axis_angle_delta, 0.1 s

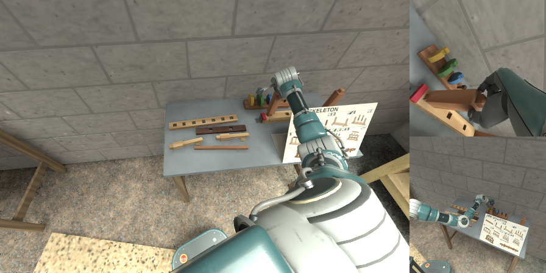R 525 -668 214, -15 -47 -87, 94 -35 3, 18, tips 14 23 124, 15 67 125, 7 45 64, -10 42 57, -22 42 51. Base. Head -27 56. Camera 116 -38 788, 50 -25 -83, -45 -89 0

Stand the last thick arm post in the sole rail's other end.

position: -0.1 0.0 -0.6; rotation: 0.94 -0.34 0.00 0.5; gripper: 0.3; thumb: 0.3 2.2 -0.6; index: 0.3 -2.2 -0.7; middle: 0.0 0.0 -0.1; ring: 0.0 0.1 -0.1; little: 0.0 0.0 0.0
